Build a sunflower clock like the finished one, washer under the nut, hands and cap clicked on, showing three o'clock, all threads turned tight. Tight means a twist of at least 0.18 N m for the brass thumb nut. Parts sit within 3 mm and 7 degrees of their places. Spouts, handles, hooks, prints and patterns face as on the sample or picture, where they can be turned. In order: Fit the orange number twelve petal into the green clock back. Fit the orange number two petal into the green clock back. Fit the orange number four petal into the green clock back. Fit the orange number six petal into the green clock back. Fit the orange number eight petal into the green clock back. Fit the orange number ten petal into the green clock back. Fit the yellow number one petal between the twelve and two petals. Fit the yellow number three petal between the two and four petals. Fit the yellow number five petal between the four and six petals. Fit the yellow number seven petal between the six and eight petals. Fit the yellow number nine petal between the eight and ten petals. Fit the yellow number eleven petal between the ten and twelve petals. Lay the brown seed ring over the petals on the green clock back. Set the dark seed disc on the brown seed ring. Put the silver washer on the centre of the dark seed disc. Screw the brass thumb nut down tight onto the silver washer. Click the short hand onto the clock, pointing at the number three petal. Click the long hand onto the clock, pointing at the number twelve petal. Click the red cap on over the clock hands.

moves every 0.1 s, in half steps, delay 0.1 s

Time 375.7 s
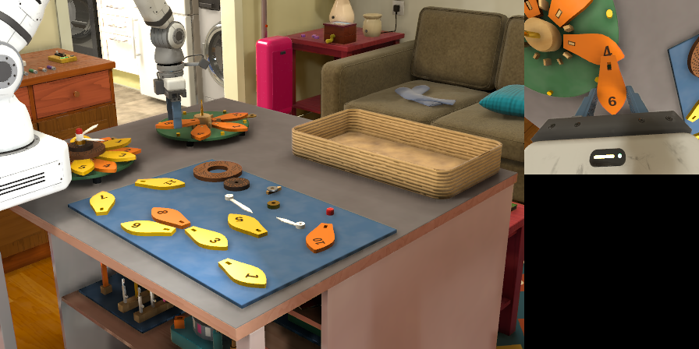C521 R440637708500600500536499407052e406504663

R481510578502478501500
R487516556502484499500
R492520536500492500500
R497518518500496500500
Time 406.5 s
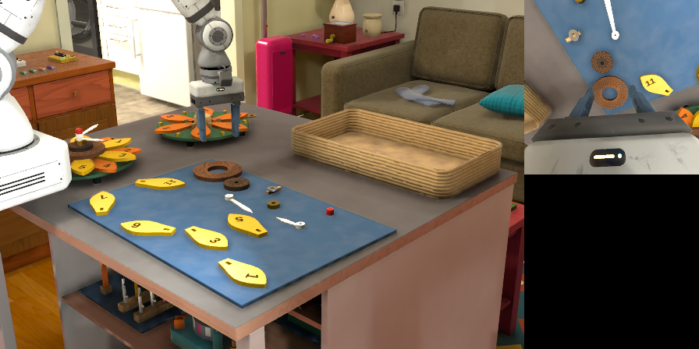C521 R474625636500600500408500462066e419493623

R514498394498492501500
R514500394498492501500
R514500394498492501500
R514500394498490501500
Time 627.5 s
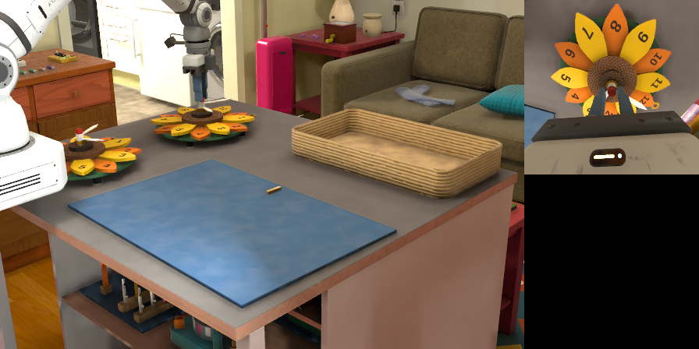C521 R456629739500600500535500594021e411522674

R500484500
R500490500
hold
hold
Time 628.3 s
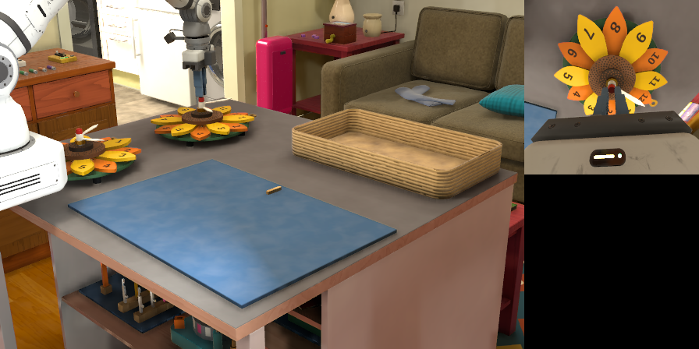C521 R456627739500600500535500594006e410521674

hold
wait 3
R498502501
R498508501
R500514500
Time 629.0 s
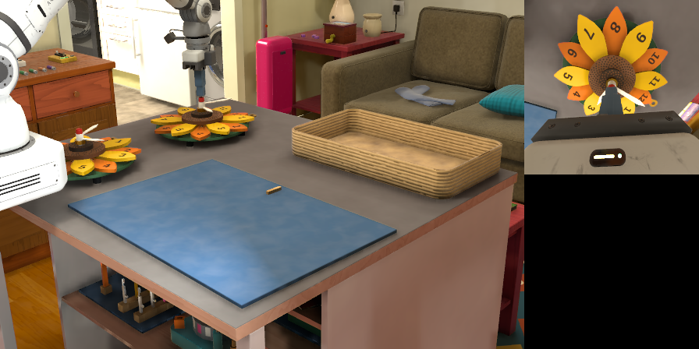C521 R456627739500600500535500594000e410521674

R500516500
R499524498
R499532498
R499540498
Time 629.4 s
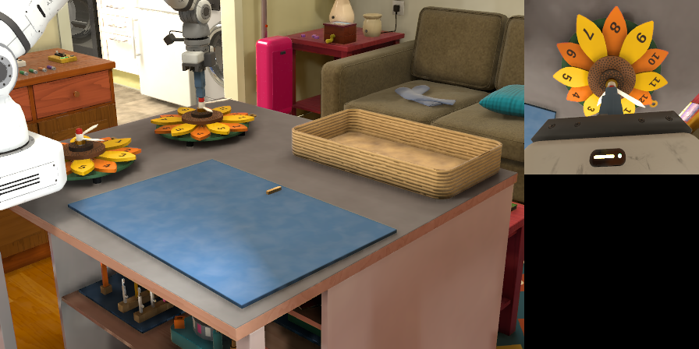C521 R456628739501600501535499594000e410521674

R501542498
R501544498
hold
hold
R501526498
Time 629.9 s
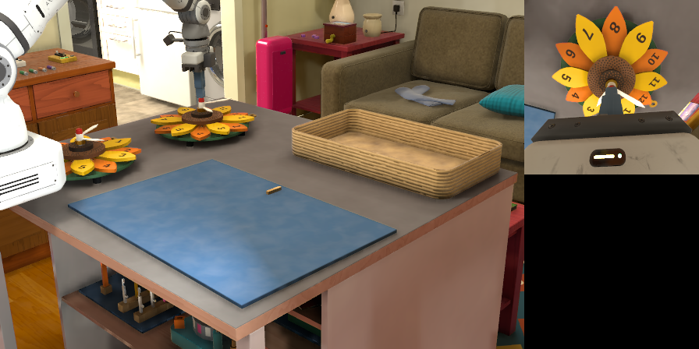C521 R456628739501600501535498594000e410522674

R501510498
R501502498
R501498498500500500522
R501496498500500500500
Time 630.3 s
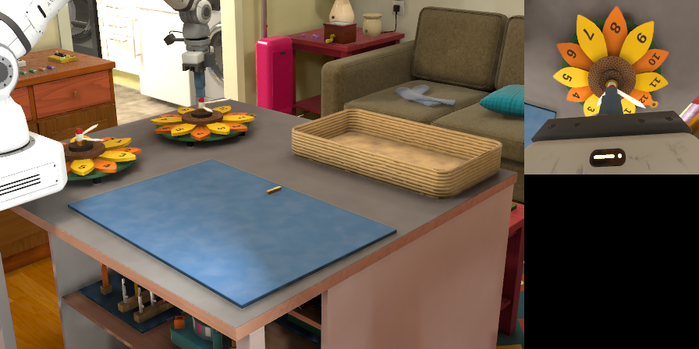C521 R456628739500600500535500594000e410521674

R500496500
hold
hold
hold
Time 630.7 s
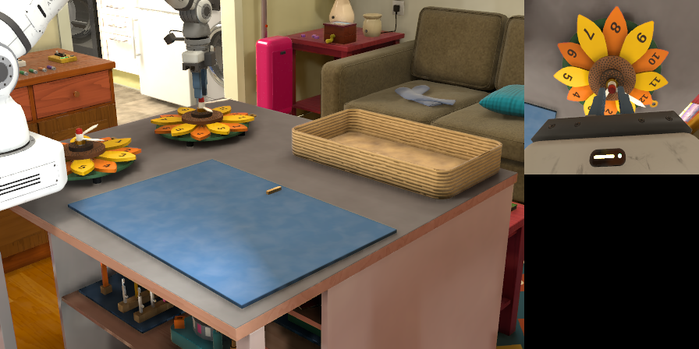C521 R456627739500600500535500594022e410521674

R500502500
R500510500
R500518500
R500516500
hold
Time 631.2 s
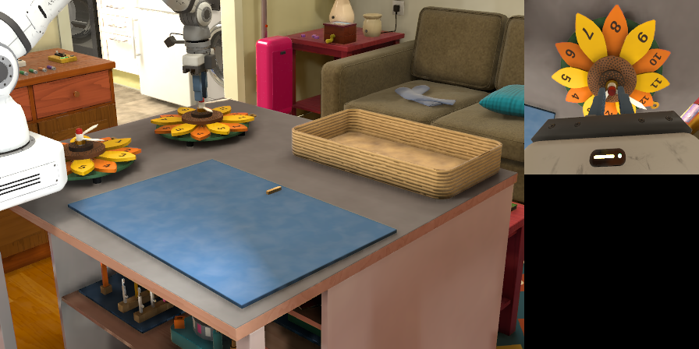C521 R456630739500600500535500594022e410522674

R499502498
R499500498500500500478
R500500500
hold
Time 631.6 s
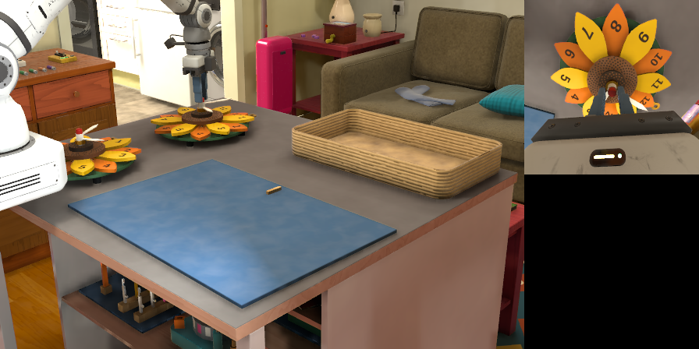C521 R456630739500600500535500594020e411522675

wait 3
R499498498
hold
hold
R499498498500500500511
hold
hold
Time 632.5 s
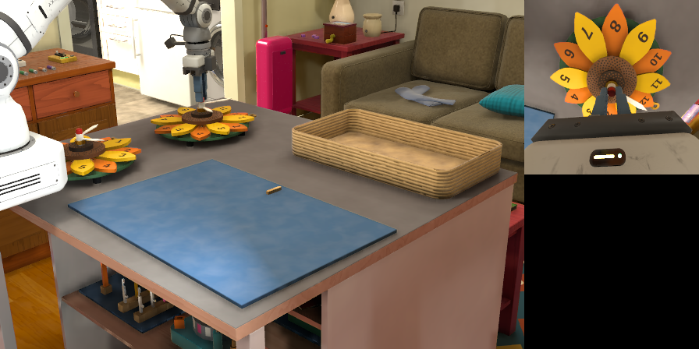C521 R456630739500600500535500594014e411522675

hold
hold
hold
R500494500
R500488500
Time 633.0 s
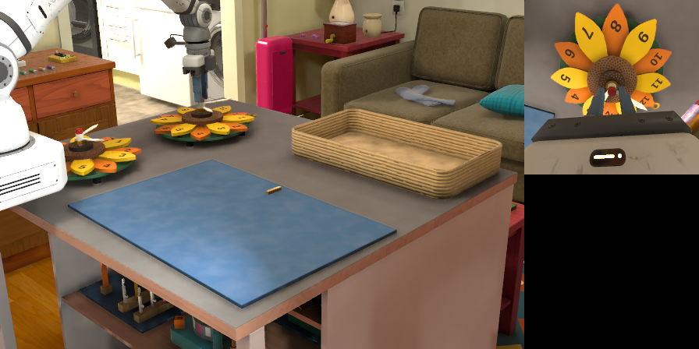C521 R456630739500600500535500594025e411522674

R500474500
R500460500
R504446499
R507438496
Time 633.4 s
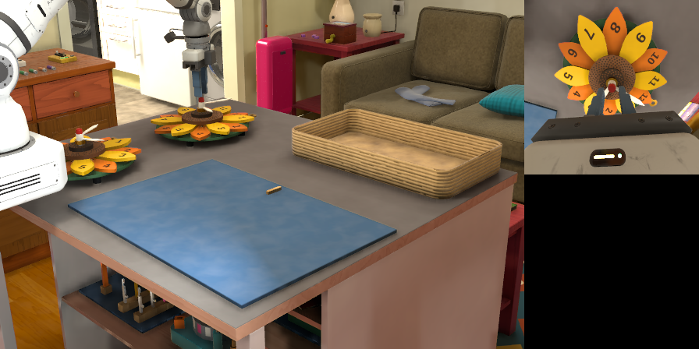C521 R456625739500600500535500594025e410520673

R511432495
R513430494
R515434494
R515442494
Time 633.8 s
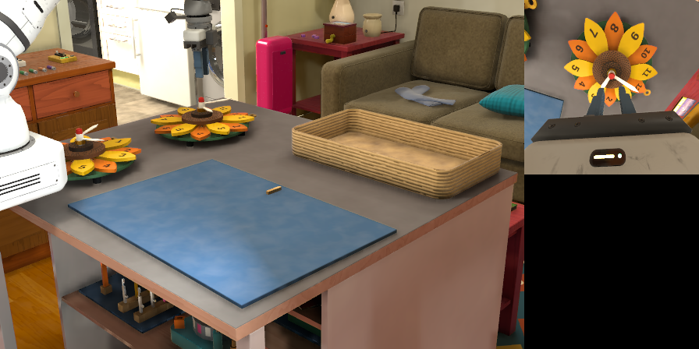C521 R458611738500600500535500594025e408514669

R512454497
R508468498
R506484498
hold
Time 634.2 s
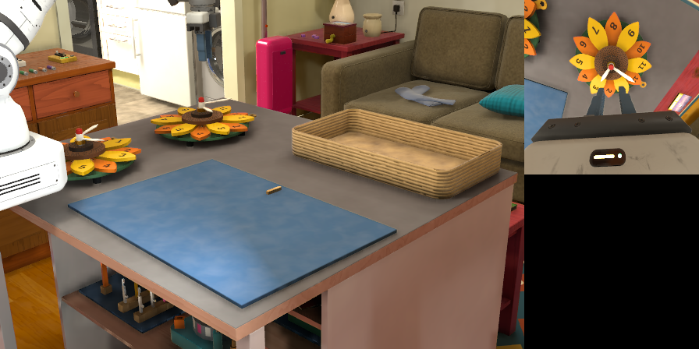C521 R461601737500600500534500594025e408512667

hold
hold
hold
hold
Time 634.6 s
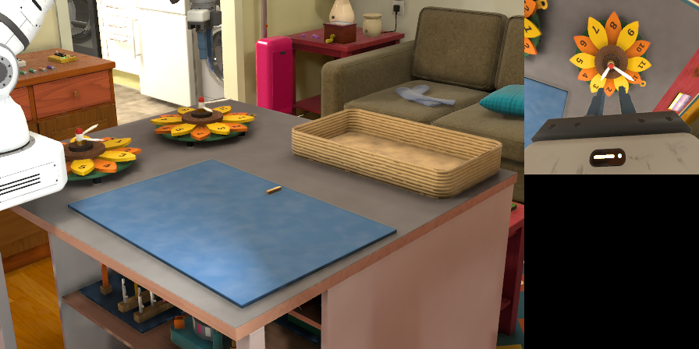C521 R461600737500600500534500594025e408512667

hold
hold
hold
hold
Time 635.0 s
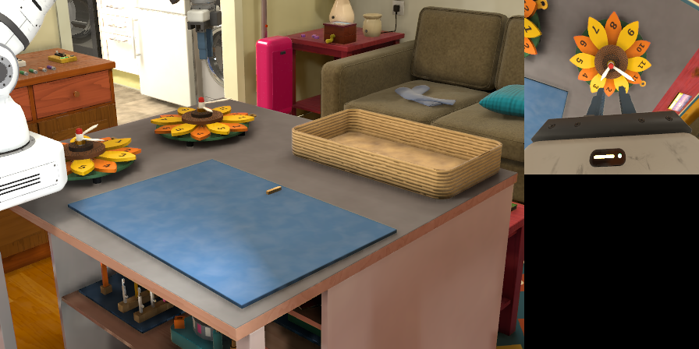C521 R461600737500600500534500594025e408512667

done
